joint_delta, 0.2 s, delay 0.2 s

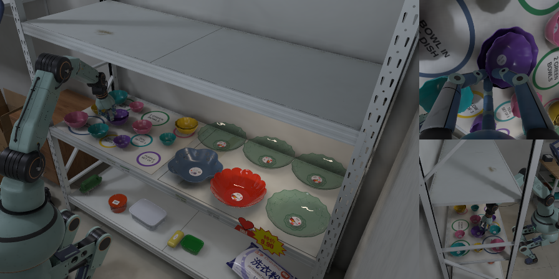R joints -19 25 90 -12 38 81, 577 174 65, 25 3 -97, 56 -82 12, 9, tips 0 -12 146, 12 8 147, -10 4 145. Torso joints 23. Base. Camera -516 -1087 1070, 70 42 -58, 53 -85 4

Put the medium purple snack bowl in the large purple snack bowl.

R497485504495515504510t500493501i503501499m496504502 B500500500
